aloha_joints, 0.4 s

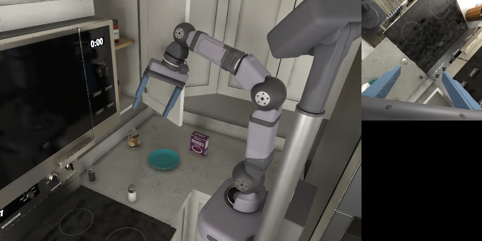R joints 1 -6 83 17 88 42, 421 71 567, 27 28 -92, 60 70 39, 102. Torso joints 945. Camera -100 659 996, 48 -71 -51, -81 -58 5
[0.021, -0.111, 1.447, 0.292, 1.532, 0.726, 0.80, 0.945]

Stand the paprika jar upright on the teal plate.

[0.065, -0.175, 1.590, 0.354, 1.322, 0.922, 0.73, 0.945]
